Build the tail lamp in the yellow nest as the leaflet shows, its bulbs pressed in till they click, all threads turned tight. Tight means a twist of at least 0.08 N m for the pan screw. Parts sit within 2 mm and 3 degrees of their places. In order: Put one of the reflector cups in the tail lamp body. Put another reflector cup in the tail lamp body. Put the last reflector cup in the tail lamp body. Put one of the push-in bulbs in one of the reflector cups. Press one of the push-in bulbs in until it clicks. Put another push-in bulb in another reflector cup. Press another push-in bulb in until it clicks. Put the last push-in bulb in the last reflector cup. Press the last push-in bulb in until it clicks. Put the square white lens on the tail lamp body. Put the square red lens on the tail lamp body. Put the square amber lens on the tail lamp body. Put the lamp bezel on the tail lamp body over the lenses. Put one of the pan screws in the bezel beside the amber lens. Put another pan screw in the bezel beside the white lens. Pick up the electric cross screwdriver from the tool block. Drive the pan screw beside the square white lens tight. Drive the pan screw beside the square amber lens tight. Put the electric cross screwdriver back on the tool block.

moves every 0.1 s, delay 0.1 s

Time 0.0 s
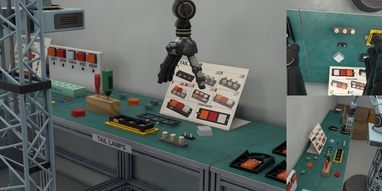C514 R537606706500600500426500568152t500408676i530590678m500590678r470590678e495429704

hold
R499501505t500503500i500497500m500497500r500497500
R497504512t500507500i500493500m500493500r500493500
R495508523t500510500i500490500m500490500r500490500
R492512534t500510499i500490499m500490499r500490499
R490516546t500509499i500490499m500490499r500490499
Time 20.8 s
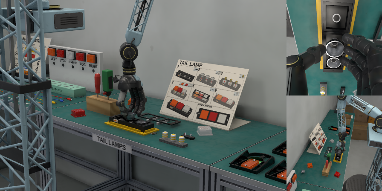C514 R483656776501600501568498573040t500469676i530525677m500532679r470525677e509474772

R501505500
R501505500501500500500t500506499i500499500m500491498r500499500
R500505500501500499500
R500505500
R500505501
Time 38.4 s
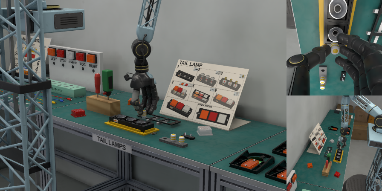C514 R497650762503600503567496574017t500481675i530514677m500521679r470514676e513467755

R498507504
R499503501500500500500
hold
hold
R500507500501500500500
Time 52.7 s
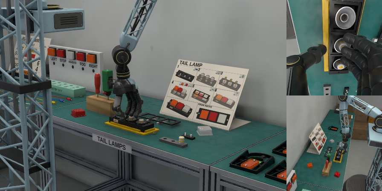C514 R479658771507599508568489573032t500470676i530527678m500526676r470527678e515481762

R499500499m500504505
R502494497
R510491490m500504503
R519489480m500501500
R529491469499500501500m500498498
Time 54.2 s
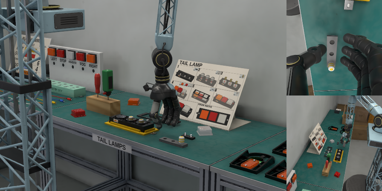C514 R522655727503600505568494573034t500470676i530527678m500527678r470527678e519470719

R530502469499500500500
R522501478
R515501485
hold
R502500498
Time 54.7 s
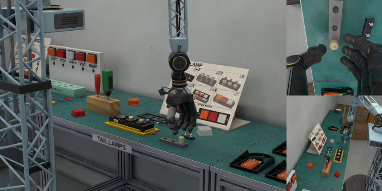C514 R536656713503600504568495573034t500470676i530527678m500527678r470527678e519472706

hold
hold
R500506500
R500513501
R500516501
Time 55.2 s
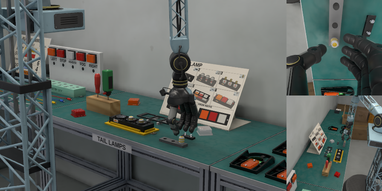C514 R537656711503600504568495573034t500470676i530527678m500527678r470527678e519473706

R500515500t500502500i500499500m500497500r500499500
R500512500t500506500i500496500m500494500r500495500
R499510500t500509500i500492500r500492500
R500505500t500505500i500491500m500494499r500495500
Rt500505500i500496500m500494500r500495500
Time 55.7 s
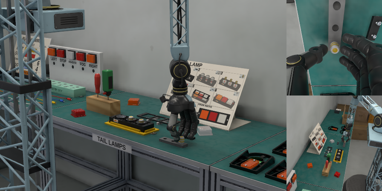C514 R537663712503600504568495573027t500474676i530525678m500524679r470524678e521480706

R500500500t500501500m500499500r500499500
Rt500504499m500499500r500499500
Rt500506497i500499499m500497498r500499499
Rt500508497i500498499m500495498r500498499
Rt500506498i500498499r500498499
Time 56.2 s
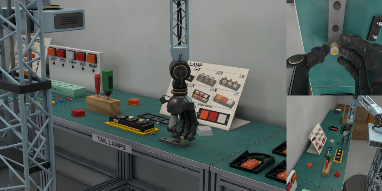C514 R537664712503600504568495573019t500479676i530520678m500521679r470519678e521480706

Ri500498500m500493498r500498500
R500498500t500505499i500498500
R500492500m500492498r500498500
R499485501t500506498
R496477505i500498499m500491497
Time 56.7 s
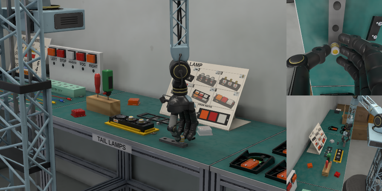C514 R537663711503600504568495573017t500481675i530516677m500522679r470516677e521479706

R490472512i500498500r500499500
R480474524
R471480534
R465488543
R461493546
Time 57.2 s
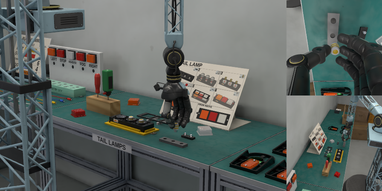C514 R529651720504600504568495573017t500481675i530515677m500522679r470515677e518467714

R458496548e497496546
R458498548500500501500e496499546
R459499548e495501548
R459499549e493501550
R458498549e490502550
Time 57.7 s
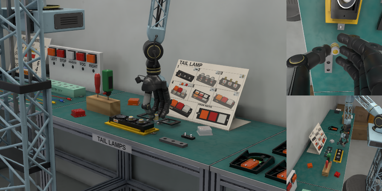C514 R509649744503600503568495573017t500481675i530514677m500522679r470515677e516465738

R458499548e488503551
R458499548e485503552
R459499548e483503552
R459500547e481505551
R461502545e479506550
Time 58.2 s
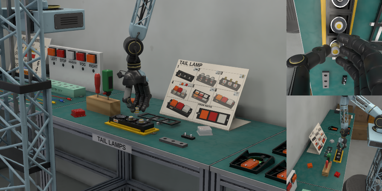C514 R487648768503600503568496573017t500481675i530514677m500522679r470515677e509466765

R466505539e481509543
R473508532e485511534
R483510520m500490497r500499500e492513521
R491512509
R497508503
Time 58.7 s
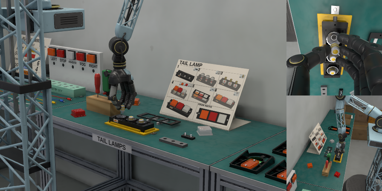C514 R472651786503600503568496573017t500481675i530514677m500521679r470515677e500471785

hold
hold
hold
R501507500
R500513500500500499500
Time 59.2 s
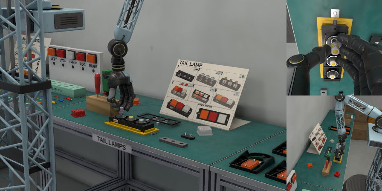C514 R471653787503600503568496573017t500481675i530514677m500521679r470514677e501473786

R500514500
R500510500500500499500
R500508499
R500507500t500505499
hold
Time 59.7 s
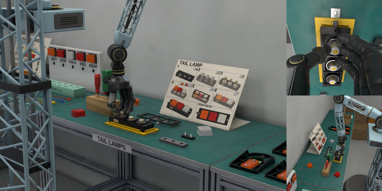C514 R471659787504600503568495573017t500481675i530514677m500521679r470514677e502479787

hold
hold
R500500500
hold
Rm500490497
hold
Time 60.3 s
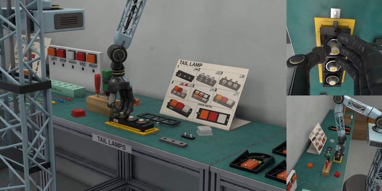C514 R471660787504600503568495573017t500481676i530514677m500521678r470514677e502480787

Rt500504499m500491497
R500501500t500502500m500496499
Rt500499500m500501500
Ri500501500r500501500
Rt500499500i500502500m500501500r500502500
Rt500498500
Rt500496500i500503500m500502499r500503500
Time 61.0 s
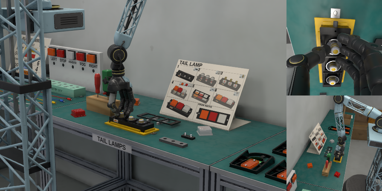C514 R471660787504600503568495573019t500481675i530515677m500523679r470515677e502480787

Rt500492500i500507500m500506499r500508500
R500501500t500489501i500510501m500507500r500510501
Rt500490500m500505500
Rt500496500i500505501m500501500r500505501
Rm500498500
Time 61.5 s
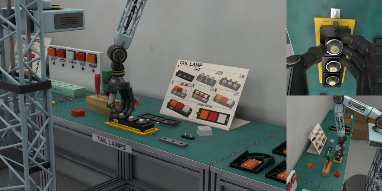C514 R471660787504600503568495573035t500471676i530525678m500530678r470524678e502480787

Rt500501500
R500496500i500501500m500498500
R500491499
R498488497
R494489493
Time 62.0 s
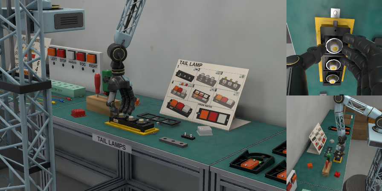C514 R471658787504600503568495573034t500470676i530527678m500527678r470527678e502479787

R491493491
R490497489
R492501491
R496504495
R499507499
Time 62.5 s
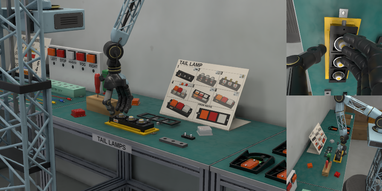C514 R467656782504600503568495573034t500470676i530527678m500527678r470527678e503477785

R500508500
R500508500
R500509500
hold
R499507499m500502502
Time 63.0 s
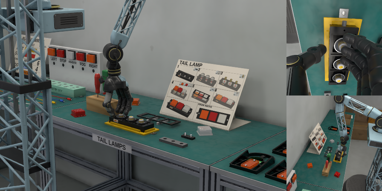C514 R467658783505600504568494573032t500470676i530527678m500525676r470527678e504480785

Rm500503503
Rm500504504
R499506499t500499500i500502500m500506504r500503500
R500501499t500495500i500506500m500511504r500506500
R502494499t500492500i500509500m500516504r500509500
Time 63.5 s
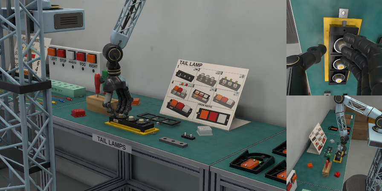C514 R467658783505600505568493573033t500470676i530528678m500526676r470528678e504481784

R514490499499502501500t500489500i500510500m500521503r500510500
R529488499499505501500t500488500i500511500m500516500r500511500
R546491498499508501500m500505499
R557496497499510501500t500495500m500498498
R565500495500512501500
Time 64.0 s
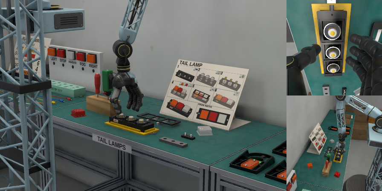C514 R481654782504600503574495567067t500456676i530542678m500546679r470542678e504473780

R567503494500513501500
R569504491500515500500
R568504489499516500500
R566504484499516501500
R565504480500516501500
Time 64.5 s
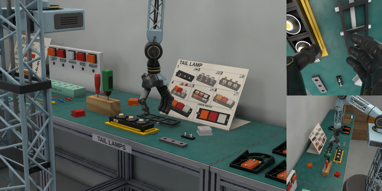C514 R515655778503600501588497547065t500455676i530543678m500543678r470543678e508471772

R564504475500516500500
R563504471500515500500
R560504469500514500500e511516486
R558504467500513500500e511518486
R551504469500511500500e510518487
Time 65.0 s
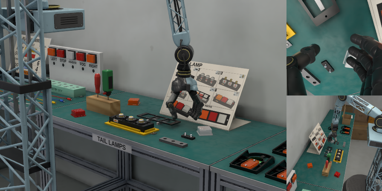C514 R547658764501600500598499521065t500455676i530543678m500543678r470543678e513477765

R544503474500508500500e508516488
R532502481500505499500e506513491
R522501487500503499500
R511501494
hold
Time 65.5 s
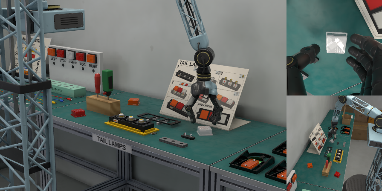C514 R565659754500600500599500510065t500455676i530543678m500543678r470543678e517484760

R501500500
hold
R500500500
R501505500
R502512500
R502517499
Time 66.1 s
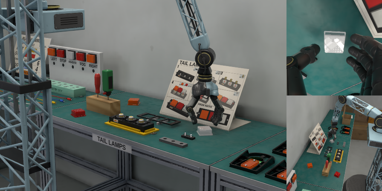C514 R566660754501600500599499510065t500455676i530543678m500543678r470543678e517485759

R501518499t500501500i500499500m500499500r500499500
R500515500t500504500i500495500m500496500r500495500
R500511501t500508500i500492500m500492500r500492500
R499507500t500505500i500495500m500495500r500495500
Rt500505500i500495500m500495500r500495500
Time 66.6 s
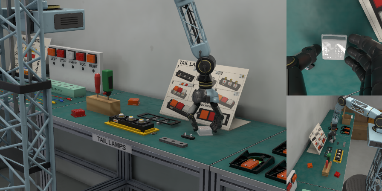C514 R566668754501600500599499510055t500460676i530538678m500538678r470537678e518493759

Rt500501500i500496500m500495500r500496500
Rt500502500i500499500m500499500r500499500
Rt500508498i500497499m500498499r500497499
Rt500515497i500495499m500495499r500494499
Rt500517496i500493498m500493498r500492498
Rt500515496
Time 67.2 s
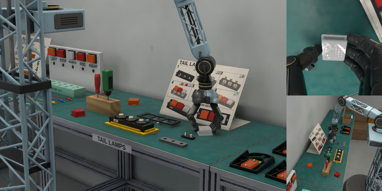C514 R566668753501600500599499510051t500461676i530535678m500536678r470536678e519494759

Rt500516496i500491498m500491498r500490498
R498494501
R494487501500499500500
R482481504499496500500
R466481506499492501500
R451482511498487501500
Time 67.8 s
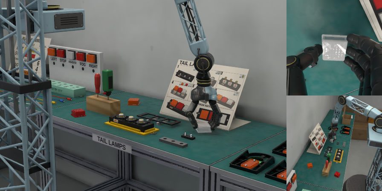C514 R563664754501600500599499512050t500463675i530535678m500536678r470535678e518488759

R441484512498483501500
R435485514497480502500
R434487514497478502500
R433488514497477502500
R433489514497478502500
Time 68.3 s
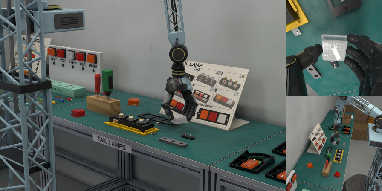C514 R534655760501600496591501542050t500463675i530535678m500536678r470535678e512473764

R435490513496480502500
R438493513497482501500
R448498511498486501500
R459504508498491501500
R476511505499495501500
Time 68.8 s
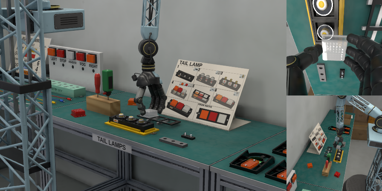C514 R502651766501600492572504570050t500463675i530535678m500536678r470535678e503467777

R489514503
R498511500
hold
hold
hold
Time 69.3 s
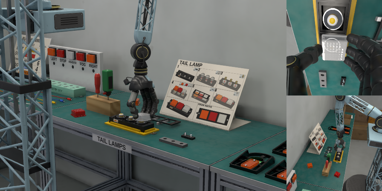C514 R496656767501600491568506573050t500463675i530535678m500536678r470535678e503472782

R499503497499499499500
R498506495499499498500
R498507494
R500505494
R501504495e504505496
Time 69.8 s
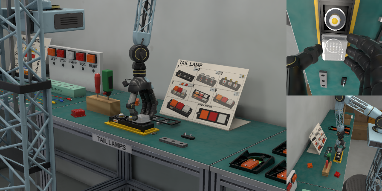C514 R495658766503599490568505573050t500463675i530535678m500536678r470535678e503474783

R500504499e503504498
R500503502e501503501
R500502503e499502503
R500502504e500502501
R499501503501500500500e503500495
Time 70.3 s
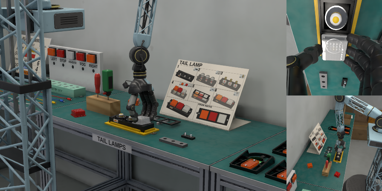C514 R495659765503600491568505573050t500463676i530535678m500536677r470535678e504476782

R499502502503500500500
R500503500505500500500
R500503498506500500500
R500503498506500500500
R500502498504500500500
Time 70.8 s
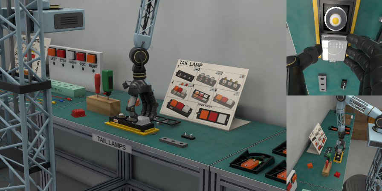C514 R495660766503600495568502573050t500462676i530534678m500535677r470535678e509476773

R500501498
hold
hold
R500500500
hold
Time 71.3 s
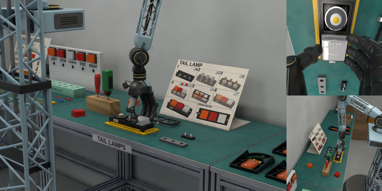C514 R495660765503600500568499574050t500463675i530535678m500536677r470535678e512477767

hold
hold
R500500500
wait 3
Rt500511498i500495500m500494500r500494499
R500501499t500503500i500498500m500498500r500498500
Rt500499500i500500499m500500499r500501500
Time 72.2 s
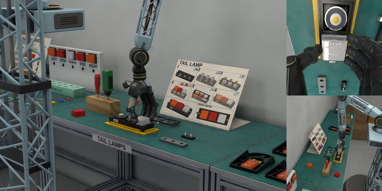C514 R495660765503600500568499574050t500463675i530535678m500536678r470535678e512477767

R500502499i500500499m500501500
Rt500499500i500501500m500501500r500501500
Rm500501500
Rt500497500i500504501m500503500r500503500
Rt500495500i500505500m500504500r500505500
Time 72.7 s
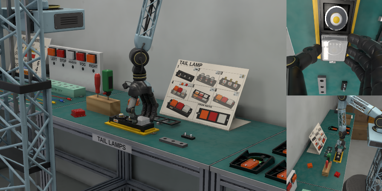C514 R495661765503600500568498574054t500460676i530537678m500538678r470537678e512477766

Rt500495500
Rt500497500
R500498500m500502500
R500492500t500499500i500502500m500502500r500502500
R498486501
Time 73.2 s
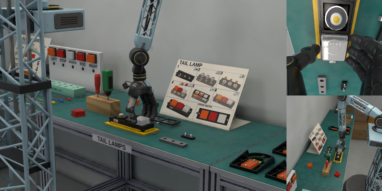C514 R495660765503600500568498574062t500456676i530542678m500542678r470542678e512477766

R491483504t500499500
R482485508500501500500
R470490514500503501500
R459495519500504501500
R449499523500505500500
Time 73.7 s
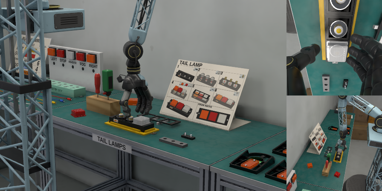C514 R486653769502600500570499572064t500455676i530543678m500543678r470543678e509471770

R444502525500506500500e490515529
R443504528501507500500e489519531
R445505530501508501500e485521534
R445505533501507501500e482519537
R447505537500507501500e478518538
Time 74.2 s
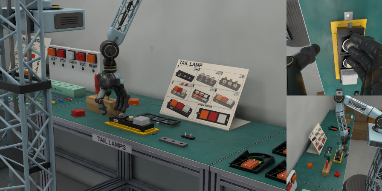C514 R458655782502600500578498563064t500455676i530543678m500543678r470543678e502478786

R450505539500508501500
R453505542501508501500
R456504545501507500500
R458504547500507500500e463507539
R460504548500506500500e464505535
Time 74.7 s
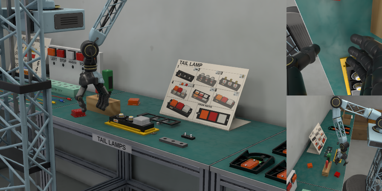C514 R434657803502600500585498552064t500455676i530543678m500543678r470543678e488485806

R463504546501505501500e465502531
R469503540501504501500e467502526
R475503532501503501500e473501520
R482502522500502500500e480501514
R489501515e487500509
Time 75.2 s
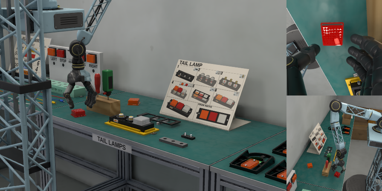C514 R418659824501600500589499545064t500455676i530543678m500543678r470543678e470486822

R495500507501501500500e496500503
hold
R500500499
hold
R500501500500499500500
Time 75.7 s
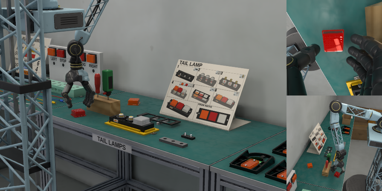C514 R416659826501600501590498544064t500455676i530543678m500543678r470543678e466487824

R499507501500497500500
R498513502500495500500
R498516501500494500500
R500516501500495500500t500502500i500498500m500498500r500498500
R500514500t500505500i500495500m500495500r500494500
